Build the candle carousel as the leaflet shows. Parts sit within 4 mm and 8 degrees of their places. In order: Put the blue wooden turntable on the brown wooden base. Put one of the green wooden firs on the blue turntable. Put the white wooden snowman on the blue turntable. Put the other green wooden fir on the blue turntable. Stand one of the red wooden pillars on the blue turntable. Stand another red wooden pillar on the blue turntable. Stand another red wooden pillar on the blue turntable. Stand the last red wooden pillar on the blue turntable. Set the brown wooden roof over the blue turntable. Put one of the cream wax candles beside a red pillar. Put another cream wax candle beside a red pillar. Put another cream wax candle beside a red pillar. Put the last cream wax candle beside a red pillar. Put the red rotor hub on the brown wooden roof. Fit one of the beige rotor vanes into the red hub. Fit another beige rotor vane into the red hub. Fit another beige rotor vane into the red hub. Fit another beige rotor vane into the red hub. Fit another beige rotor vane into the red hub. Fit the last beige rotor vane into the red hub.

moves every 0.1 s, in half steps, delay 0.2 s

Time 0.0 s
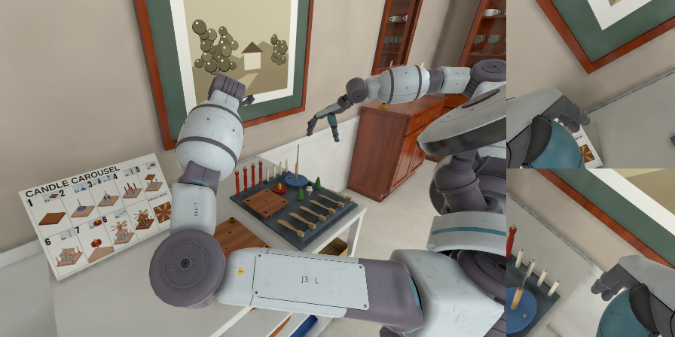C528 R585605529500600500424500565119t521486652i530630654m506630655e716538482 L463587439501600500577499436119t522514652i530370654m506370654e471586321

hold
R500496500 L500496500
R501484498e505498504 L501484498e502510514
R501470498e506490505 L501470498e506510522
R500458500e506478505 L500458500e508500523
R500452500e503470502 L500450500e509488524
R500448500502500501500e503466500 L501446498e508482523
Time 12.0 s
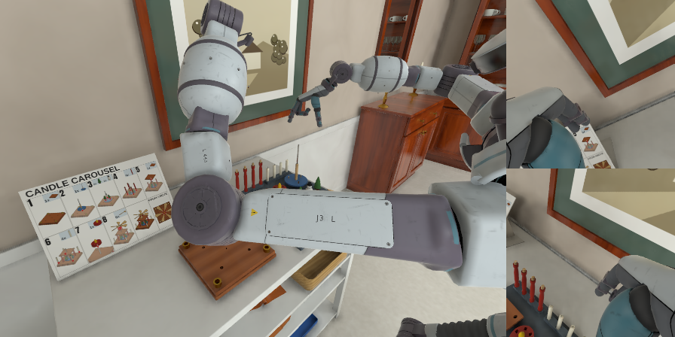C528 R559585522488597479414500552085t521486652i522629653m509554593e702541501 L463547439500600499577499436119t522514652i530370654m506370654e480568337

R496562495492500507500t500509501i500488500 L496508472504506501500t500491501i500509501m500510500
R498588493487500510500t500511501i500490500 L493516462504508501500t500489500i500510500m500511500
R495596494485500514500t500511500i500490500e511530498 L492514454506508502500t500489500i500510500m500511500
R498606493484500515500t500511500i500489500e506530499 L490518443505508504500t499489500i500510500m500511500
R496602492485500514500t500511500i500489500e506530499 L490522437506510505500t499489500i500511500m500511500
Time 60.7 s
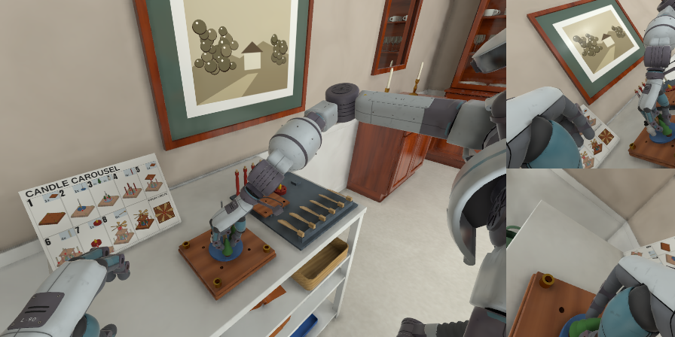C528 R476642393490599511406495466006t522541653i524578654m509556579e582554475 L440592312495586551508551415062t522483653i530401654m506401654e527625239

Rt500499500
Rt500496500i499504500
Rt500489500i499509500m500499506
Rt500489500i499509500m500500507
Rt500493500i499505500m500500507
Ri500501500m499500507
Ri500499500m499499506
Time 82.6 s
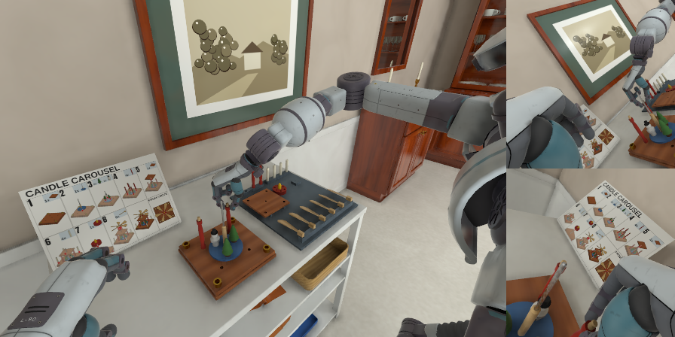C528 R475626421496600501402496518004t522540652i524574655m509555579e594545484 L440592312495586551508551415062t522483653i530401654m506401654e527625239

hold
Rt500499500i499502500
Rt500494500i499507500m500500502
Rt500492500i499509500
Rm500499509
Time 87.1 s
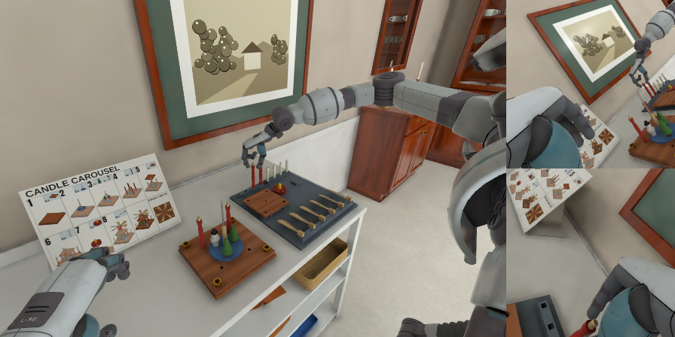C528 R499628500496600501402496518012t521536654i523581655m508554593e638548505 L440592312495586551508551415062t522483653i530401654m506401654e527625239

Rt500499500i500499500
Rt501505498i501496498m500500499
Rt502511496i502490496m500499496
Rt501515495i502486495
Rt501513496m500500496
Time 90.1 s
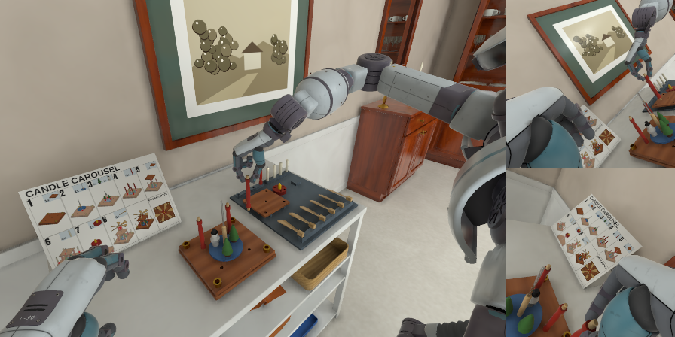C528 R493601424496600501402496518003t521541652i524574654m509555579e612530493 L440592312495586551508551414062t522483653i530401654m506401654e527625239

R452470401e420478437
R450482403e421488436
R446498405e420500433
R448522409t503513497m500501500e422514434
R459556424e435532444
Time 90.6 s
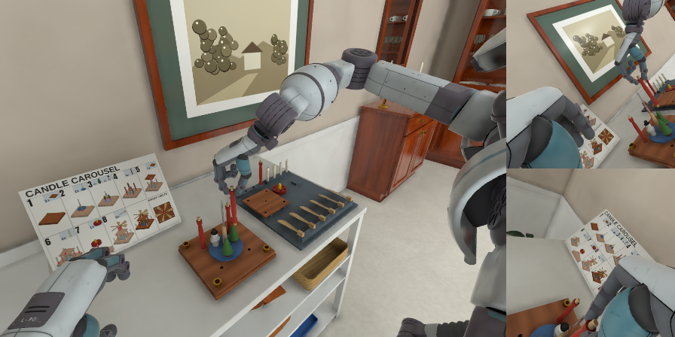C528 R481596397497600501402497518003t521541652i524574654m509555579e590525478 L440592312495586551508551414062t522483653i530401654m506401654e527625239

R471580446e448546459
R481586468e463550472
R491582486e476546485
R496560495
R503548500
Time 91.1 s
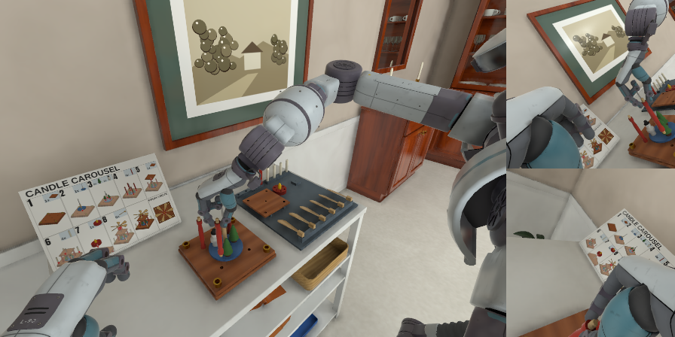C528 R472612382497600501402497518003t522541653i524574654m509556579e574533464 L440592312495586551508551415062t522483653i530401654m506401654e527625239

R500528500
hold
hold
hold
hold
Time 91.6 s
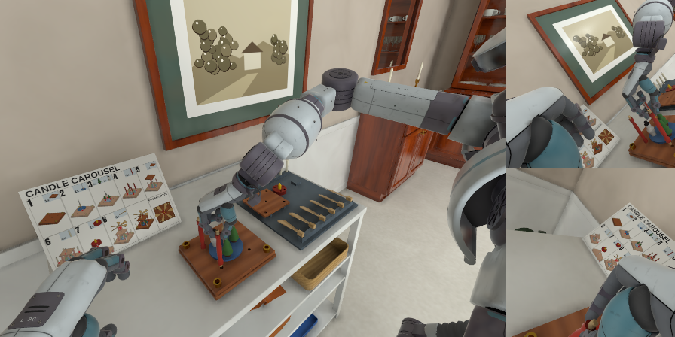C528 R472621382496600501402496518003t522541653i524574654m509556579e572540463 L440592312495586551508551415062t522483653i530401654m506401654e527625239

R500504503
R499510502500500497500
R498512503
R499510502500500497500
R500510500
R500510500
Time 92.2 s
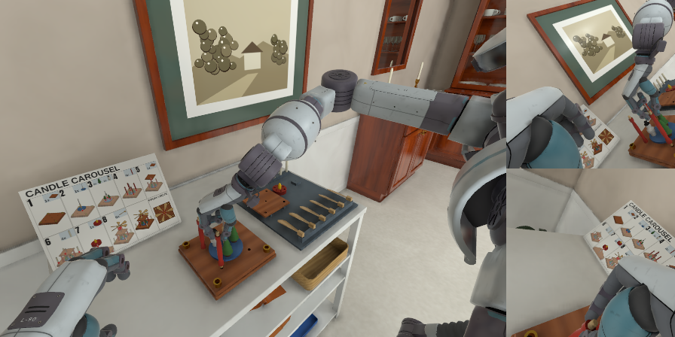C528 R472623382498600501402498518003t522541653i524574654m509556579e572541463 L440592312495586551508551415062t522483653i530401654m506401654e527625239

R500510500
R500508500t501513496
R500510500
R500510500
R500510500e500502500
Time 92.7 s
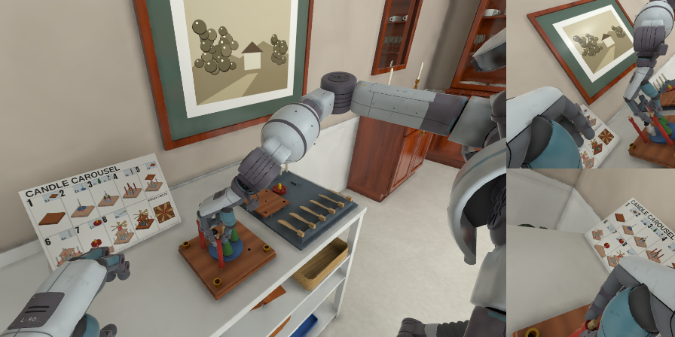C528 R472625382498600501402498518003t522541653i524574654m509556579e572542463 L440592312495586551508551415062t522483653i530401654m506401654e527625239

R500506500e498496496
hold
hold
hold
R500500500
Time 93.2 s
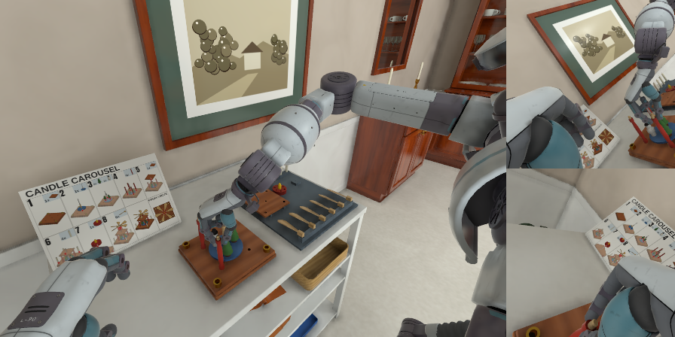C528 R472627382498600501402498518003t522542653i524574654m509556579e572542463 L440592312495586551508551415062t522483653i530401654m506401654e527625239

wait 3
Rt501511497i502489497
Rt501505499i501495499
Rt500499500i500500499
Ri500500499
Rt500499500i500501500
hold
Rt500498500i499502500
Rt500494500i499506500m500499502
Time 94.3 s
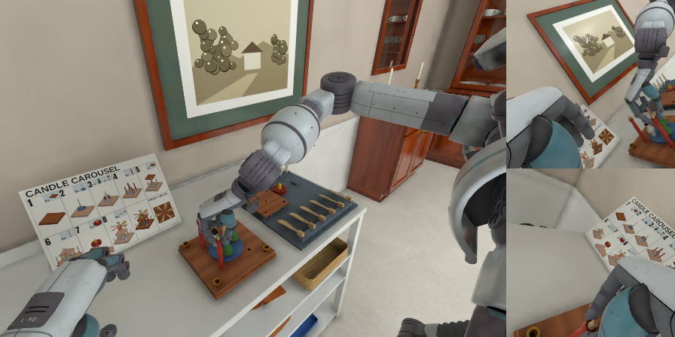C528 R472627382498600501402498518006t521540653i524576654m509556579e572542463 L440592312495586551508551415062t522483653i530401654m506401654e527625239

Rt500491500i498509500m500501505
Rt500493500i499507500m500500506
Rm500499509
Ri500501500m500498507
Rm500500503
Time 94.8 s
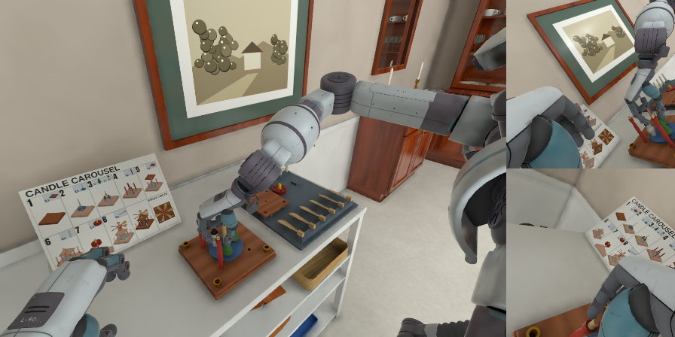C528 R472627382498600501402498518018t521532653i523584654m509556583e572542463 L440592312495586551508551415062t522483653i530401654m506401654e527625239

R500492500m500500503
R499480502m500500503
R500462503m500499504
R502446504m500500502e509464504
R503428512e517452510
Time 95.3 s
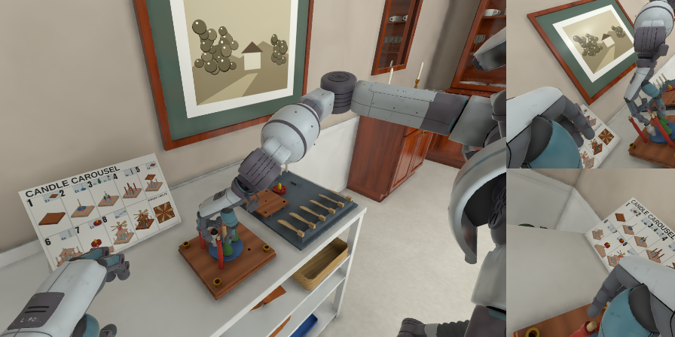C528 R472625382498600501402498518019t521531653i523586654m509555591e572542463 L440592312495586551508551415062t522483653i530401654m506401654e527625239

R508416523e525446516
R514416545
R518426566500500500500
R524448585e559474554
R525468596e565482556
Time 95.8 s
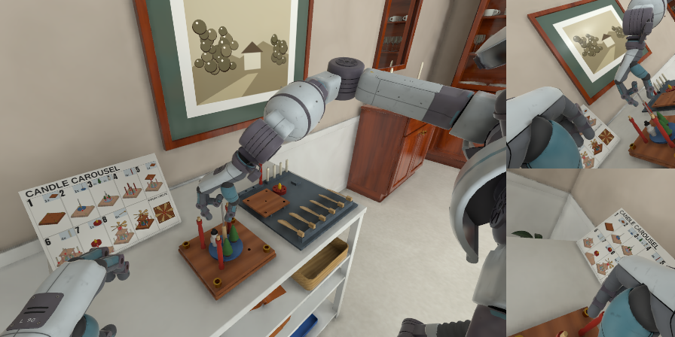C528 R473606387498600501402498518019t521531653i523586654m509554593e578530467 L440592311495586551508551415062t522483653i530401654m506401654e528624239

R529488602e570496560
R529498602500500500500e571504558
R529514604e568514556
R528516603500500500500e569514552
R529516602e571518548
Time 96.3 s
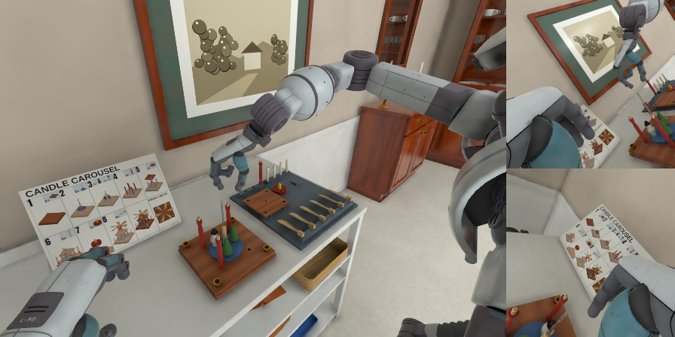C528 R480599412497600501402497518019t521531653i523586654m509554593e595527482 L440592312495586551508551415062t522483653i530401654m506401654e527625239

R529514602e569514544
R529516602e570516540
R530522603e570518537
R525508604500500503500e569508532
R530522603
